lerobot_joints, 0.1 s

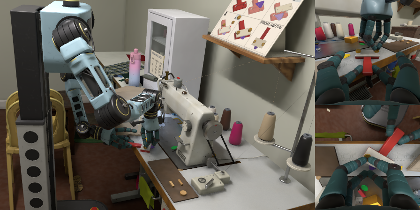R joints 31 29 -67 98 37 -83 -44, 382 -91 37, 5 1 -100, -25 97 0, 1, tips 18 -9 130, 19 9 130, -19 5 130, -19 -6 130. L joints -13 6 -64 65 -121 -58 -140, 302 -43 25, 95 -29 -8, -30 -96 0, 112, tips 19 70 129, 19 -59 132, -19 -17 131, -19 18 131. Torso joints 788. Base. Camera 178 -1288 738, 17 90 -39, 99 -15 8
{"right_j1.pos": 30.5, "right_j2.pos": 29.1, "right_j3.pos": -67.3, "right_j4.pos": 98.5, "right_j5.pos": 37.1, "right_j6.pos": -83.5, "right_j7.pos": -43.6, "right_grip.pos": 1, "right_thumb_x.pos": 18.1, "right_thumb_y.pos": -8.6, "right_thumb_z.pos": 129.8, "right_index_x.pos": 18.6, "right_index_y.pos": 8.7, "right_index_z.pos": 129.8, "right_middle_x.pos": -18.6, "right_middle_y.pos": 5.1, "right_middle_z.pos": 130.1, "right_ring_x.pos": -18.6, "right_ring_y.pos": -6.0, "right_ring_z.pos": 130.1, "left_j1.pos": -13.2, "left_j2.pos": 6.0, "left_j3.pos": -63.7, "left_j4.pos": 64.7, "left_j5.pos": -121.1, "left_j6.pos": -57.8, "left_j7.pos": -139.8, "left_grip.pos": 100, "left_thumb_x.pos": 18.6, "left_thumb_y.pos": 70.4, "left_thumb_z.pos": 129.1, "left_index_x.pos": 18.6, "left_index_y.pos": -59.0, "left_index_z.pos": 131.8, "left_middle_x.pos": -18.6, "left_middle_y.pos": -17.4, "left_middle_z.pos": 130.6, "left_ring_x.pos": -18.6, "left_ring_y.pos": 17.6, "left_ring_z.pos": 130.9, "t1.pos": 788.2, "forward.pos": 0.0, "left.pos": 0.0, "turn_left.pos": 0.0}

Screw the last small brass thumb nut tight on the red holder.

{"right_j1.pos": 24.1, "right_j2.pos": 27.1, "right_j3.pos": -59.8, "right_j4.pos": 98.3, "right_j5.pos": 31.4, "right_j6.pos": -87.3, "right_j7.pos": -13.0, "right_grip.pos": 0, "right_thumb_x.pos": 18.1, "right_thumb_y.pos": 1.9, "right_thumb_z.pos": 125.3, "right_index_x.pos": 18.6, "right_index_y.pos": -7.8, "right_index_z.pos": 122.2, "right_middle_x.pos": -18.6, "right_middle_y.pos": -11.4, "right_middle_z.pos": 121.6, "right_ring_x.pos": -18.6, "right_ring_y.pos": 10.5, "right_ring_z.pos": 121.6, "left_j1.pos": -13.2, "left_j2.pos": 6.1, "left_j3.pos": -63.7, "left_j4.pos": 64.8, "left_j5.pos": -121.1, "left_j6.pos": -57.7, "left_j7.pos": -139.9, "left_grip.pos": 100, "left_thumb_x.pos": 18.6, "left_thumb_y.pos": 69.9, "left_thumb_z.pos": 129.2, "left_index_x.pos": 18.6, "left_index_y.pos": -58.0, "left_index_z.pos": 131.9, "left_middle_x.pos": -18.6, "left_middle_y.pos": -4.3, "left_middle_z.pos": 125.8, "left_ring_x.pos": -18.6, "left_ring_y.pos": 4.2, "left_ring_z.pos": 125.9, "t1.pos": 787.9, "forward.pos": -0.1, "left.pos": 0.0, "turn_left.pos": 0.0}
